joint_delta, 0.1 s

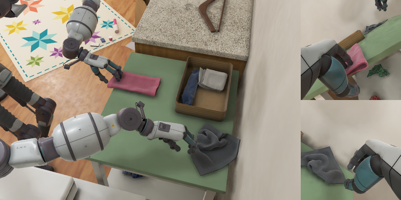R joints 95 44 -70 86 23 -46 59, 983 -252 113, 44 0 -90, 90 1 44, 30, tips 21 33 153, 30 83 155, 6 83 155. L joints 91 57 -108 140 -21 -83 101, 556 134 4, 49 -3 -87, -87 4 -50, 63, tips 22 -17 153, 30 -100 155, 6 -100 155. Torso joints 408. Camera 1004 -855 1079, -16 63 -76, 97 23 -1

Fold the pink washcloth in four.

R500500500500500500500501t500500500i500499500m500500500 L492497497495476493505498t500499500i500502500m500502500
